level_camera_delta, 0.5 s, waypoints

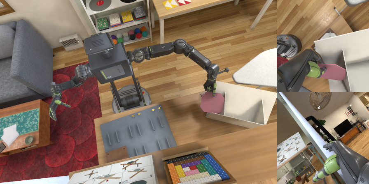R -669 1014 332, 79 8 -61, -56 -32 -77, 96, tips 15 -12 123, 21 106 124, 4 106 125, -13 107 122, -28 104 102. L 407 1221 484, 14 50 -85, 7 -87 -50, 0, tips 14 -41 123, 17 -53 125, 6 -45 63, -10 -43 56, -22 -41 51. Base. Camera 2226, -12 91 40, 99 14 0

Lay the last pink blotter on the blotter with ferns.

R500500500500500500500 L518500568501501501501t507486495i502513494m500500500r500501501l500500500 B500500500
